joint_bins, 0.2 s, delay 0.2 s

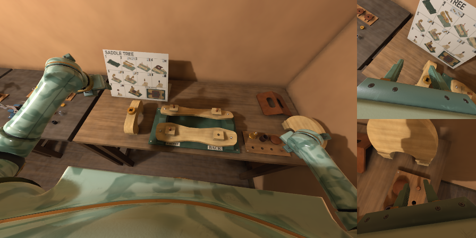R joints -7 44 -3 102 36 -92 -78, 369 -529 75, 28 -49 -82, -86 -50 1, 36. L joints 17 52 -9 122 67 -111 -95, 465 404 273, 58 23 -78, 37 -93 0, 66. Torso joints 487. Base. Camera 96 8 651, 54 6 -84, 11 -99 0

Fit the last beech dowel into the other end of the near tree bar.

127 127 125 124 122 136 128 84 128 128 128 128 128 128 128 153 128 128 128 128
